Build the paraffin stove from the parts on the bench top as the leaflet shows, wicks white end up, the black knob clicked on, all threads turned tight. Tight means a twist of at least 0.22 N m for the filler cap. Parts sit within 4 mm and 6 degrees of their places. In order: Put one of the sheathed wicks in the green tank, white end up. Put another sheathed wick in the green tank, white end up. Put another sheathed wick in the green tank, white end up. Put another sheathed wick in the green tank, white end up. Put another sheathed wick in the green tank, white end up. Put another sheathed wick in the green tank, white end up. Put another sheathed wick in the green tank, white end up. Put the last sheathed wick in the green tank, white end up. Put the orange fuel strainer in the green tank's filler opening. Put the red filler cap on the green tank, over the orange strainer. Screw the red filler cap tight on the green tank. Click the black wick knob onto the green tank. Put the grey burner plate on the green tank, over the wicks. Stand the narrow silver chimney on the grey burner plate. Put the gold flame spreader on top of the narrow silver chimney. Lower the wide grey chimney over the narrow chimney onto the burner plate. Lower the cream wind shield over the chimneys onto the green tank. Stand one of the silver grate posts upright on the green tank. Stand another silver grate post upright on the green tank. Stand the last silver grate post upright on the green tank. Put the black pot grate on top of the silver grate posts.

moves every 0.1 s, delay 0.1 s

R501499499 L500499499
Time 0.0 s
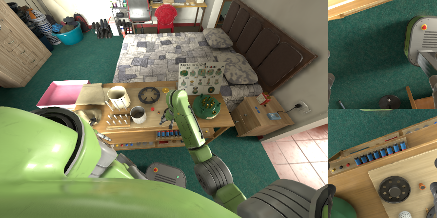C558 R511651321500600500403500526126t518426647i518574647m482574647r482426647e539608252 L393665300500600500597500474126t518574647i518426647m482426647r482574647e454622256

R494500501501498500500t500506500i500494500m500494500r500506500 L493499500500497500500
R483501504502494500500t500512500i500489500m500489500r500511500 L482499502500491500500
R468502508503489500500t500511500i500489500m500489500r500511500 L468501502500483500500
R455503513504485500500t500509499i500490499m500490499r500511499 L456502502500476500500
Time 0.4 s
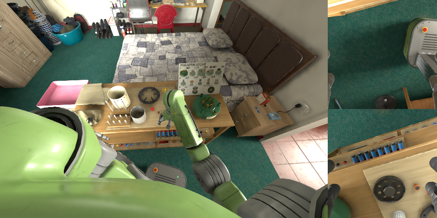C558 R506652322500600501402500520114t518435647i518565647m482565647r482435647e538608253 L388665301500600500599500483126t518574647i518426647m482426647r482574647e450621259

R445504516505481500500t500506500i500489500m500489500r500511500 L453504498500470501500
R439504517506479501500t500505500i500489500m500489500r500511500 L457506493500467501500
R442503516507480501500t500506500i500488500m500488500r500512500 L469510483501466501500
R449503513506482502500t500507500i500489500m500489500r500511500e484499509 L481513472501466501500e495507496
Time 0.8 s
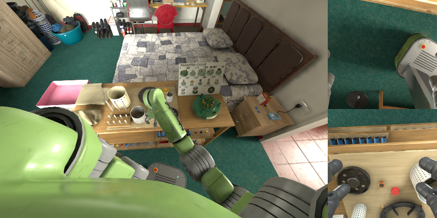C558 R486654328500600507400500496095t518443647i518554647m482554647r482446647e528608261 L372667300501600499598499521126t518574647i518426647m482426647r482574647e438619265

R462502509505486502500t500508500i500489500m500489500r500511500e480494511 L497516463500469502500e501507496
R474500506503490501500t500508500i500488500m500488500r500512500 L512518459500473501500
R486499504502494501500t500508500i500488500m500488500r500512500 L519515465500480501500
R496500501t500509500i500488500m500488500r500512500 L517511475500487501500
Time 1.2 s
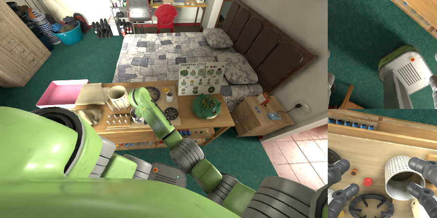C558 R467654334497599512403501474069t518453647i518539647m482539647r482462647e519605267 L370674284501600501576499565126t518574647i518426647m482426647r482574647e441621261

R500500499501500501500t500509500i500495500m500495500r500505500 L510505486499494501500
R500500499t500511500i500495500m500495500r500505500
Rt500512500i500496500m500496500r500504500 L500500499500500500500
Rt500503499i500492498m500492498r500508498
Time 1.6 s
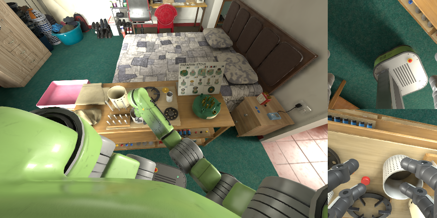C558 R466654334496599513404500474049t518465647i518530647m482530647r482470647e517605268 L373676280500600500570500571126t518574647i518426647m482426647r482574647e447622259

Rt500514496i500476492m500476492r500524492
Rt500503500i500499500m500499500r500500501
Rt500510498i500491498m500491498r500509498 L502499498
R503498498t500497502i500512504m500512504r500488504 L502498498
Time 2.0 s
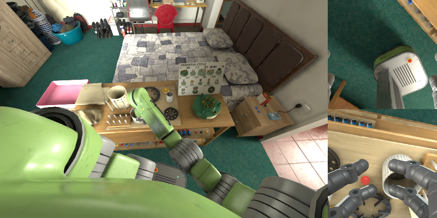C558 R466654334496599513404500474026t518475645i518518644m482518644r482482645e518606268 L373676280500600500570500571126t518574647i518426647m482426647r482574647e447622259

Rr500492501
L501499498
hold
hold
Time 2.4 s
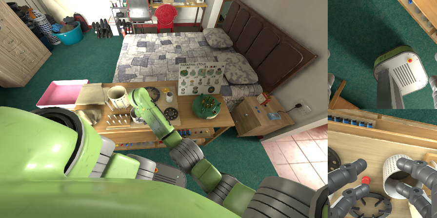C558 R467654334496599514403500474037t518473647i518526647m482526647r482474646e518606267 L373676279500600500571500571126t518574647i518426647m482426647r482574647e447622259

hold
B503505505
B509515514
B515526525
B520536535
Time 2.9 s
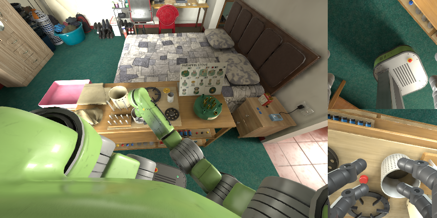C557 R466654335496599514403500474038t518473647i518527647m482527647r482473646e516606269 L372676280499600501571500571126t518574647i518426647m482426647r482574647e445622260

B525545543
B528551548
B529553551
B528552550
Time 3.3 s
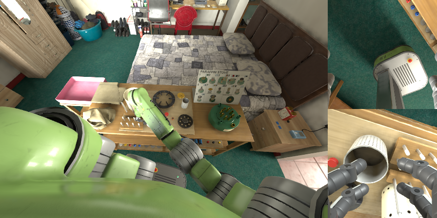C558 R466654334496599514404500474038t518473647i518527647m482527647r482473646e517605268 L373676279500600500570500571126t518574647i518426647m482426647r482574647e446622259

B526549547
B523543541
B518534533
B513524524
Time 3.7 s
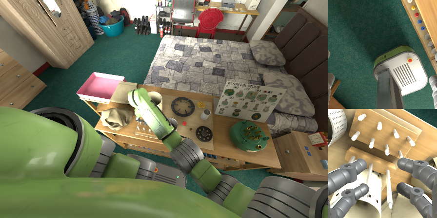C558 R467654333497599513403500474038t518473647i518527647m482527647r482473646e519606266 L374676278500600500570500571126t518574647i518426647m482426647r482574647e448622257

B507512513
hold
hold
hold
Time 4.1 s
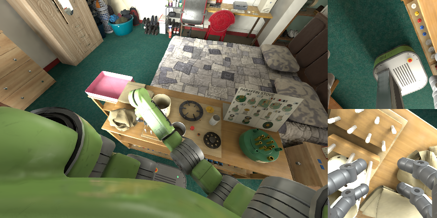C558 R468654333497599513403500474038t518473647i518527647m482527647r482473646e521606265 L375677278500600500571500571126t518574647i518426647m482426647r482574647e450622257

hold
hold
hold
hold
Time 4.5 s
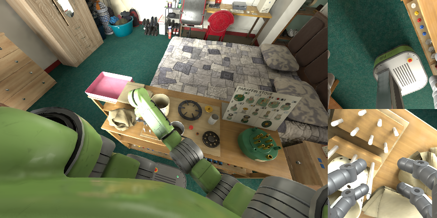C558 R466654334496599514404500474038t518473647i518527647m482527647r482473646e517606268 L373676280500600500571500571126t518574647i518426647m482426647r482574647e446622259

hold
hold
hold
R501502499 L501502499
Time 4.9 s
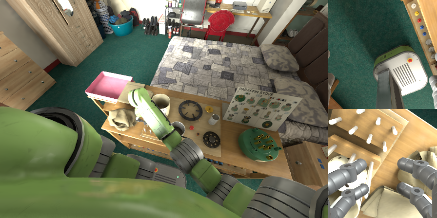C558 R467654334496599513403500474038t518473647i518527647m482527647r482473646e518606267 L374676279500600500571500571126t518574647i518426647m482426647r482574647e448622258

R499509499e499508501 L500509500e498509500
R499517499e499517500 L499517500e499517500
R500523499e500523500 L500523499e500522500
R501525500e500523500 L501525499e500523500
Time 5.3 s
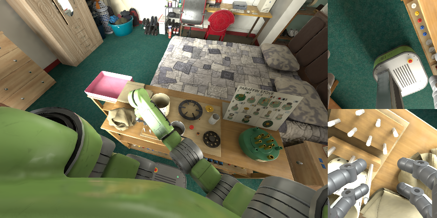C558 R467655334496599513403500474038t518473647i518527647m482527647r482473646e518606267 L373677280500600500571500571126t518574647i518426647m482426647r482574647e447622259

R502523499e500523500 L501523498e500523500
R502522499e500523500 L501522498e499523500
R501521499e499522500 L501521499e499523500
R500518499e499520501 L500518499e499522500
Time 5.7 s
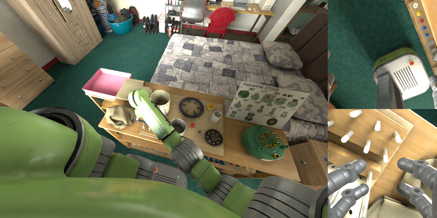C558 R467656334496599513404500474038t518473647i518527647m482527647r482473646e518607267 L373678279500600500571500571126t518574647i518426647m482426647r482574647e447624258

R500510499e499515501 L500510499e499516500
hold
hold
R501499498
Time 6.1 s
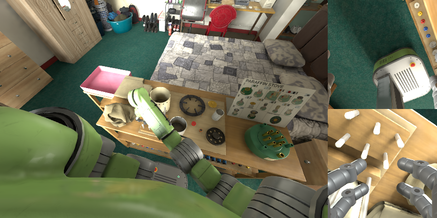C558 R467654334496599514403500474038t518473647i518527647m482527647r482473646e518606267 L373676279500600500571500571126t518574647i518426647m482426647r482574647e447622258

hold
hold
R501495503
R502491506
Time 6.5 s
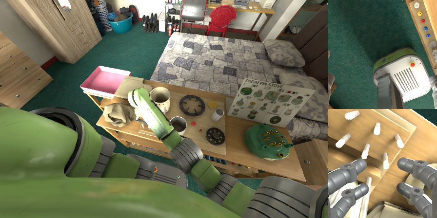C558 R467654334496599514403500474038t518473647i518527647m482527647r482473646e518606267 L373676279500600500571500571126t518574647i518426647m482426647r482574647e447622259

R502490507
R502492505500501500500
R502495502
R501498500
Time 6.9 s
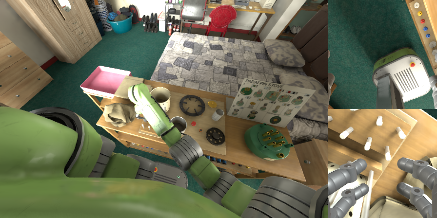C558 R467651337496599513403500474038t518473647i518527647m482527647r482473646e517603270 L373676279500600500571500571126t518574647i518426647m482426647r482574647e447622259

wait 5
R500499499
hold
hold
hold
R497506503
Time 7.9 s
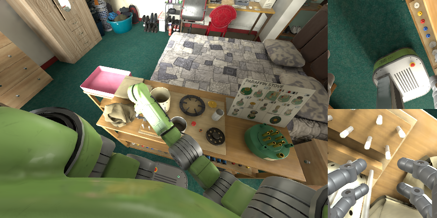C558 R467650337497599513403500475038t518473647i518527647m482527647r482473646e517603270 L373676279500600500571500571126t518574647i518426647m482426647r482574647e447622259

R494514507
R491518510
R491519511
R492516509
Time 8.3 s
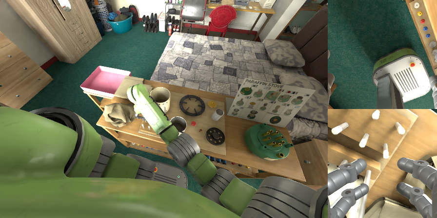C558 R465655340497599513403500475038t518473647i518527647m482527647r482473646e515604273 L373676279500600500571500571126t518574647i518426647m482426647r482574647e447622259

R495512506
R498506502
hold
hold
